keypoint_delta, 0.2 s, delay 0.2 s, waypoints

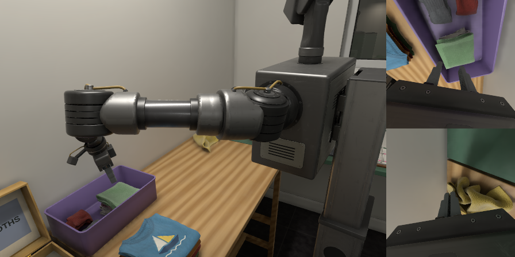R 49 585 1484, -71 70 4, 69 71 -14, 3. L -310 478 775, 15 97 20, -47 -11 87, 40. Base. Camera 662, -2 37 93, 100 4 0

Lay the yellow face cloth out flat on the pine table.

R496461479508507509516511507 L513490503505496506508497508 B500500500
